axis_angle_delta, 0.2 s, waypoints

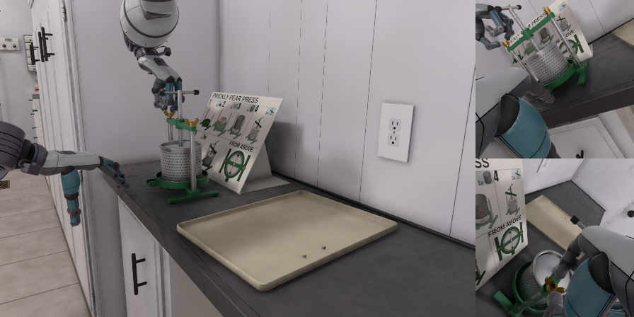R 637 176 221, -2 0 -100, 26 -97 0, 12, tips 24 36 133, 26 81 135, 9 55 86. L 405 0 36, 34 16 -93, -84 -39 -38, 119, tips 21 14 152, 30 -130 154, 6 -130 154. Camera 315 -884 338, 46 86 -23, 88 -47 0

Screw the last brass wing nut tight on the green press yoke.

right position: 0.0 0.4 0.3; rotation: -0.48 -0.88 0.06 0.2; gripper: 2.6; thumb: 0.0 -1.1 0.0; index: -0.2 1.1 0.0; middle: 0.0 -0.1 0.6
left position: 0.0 0.0 0.0; thumb: 0.0 0.0 0.0; index: 0.0 0.0 0.0; middle: 0.0 0.0 0.0
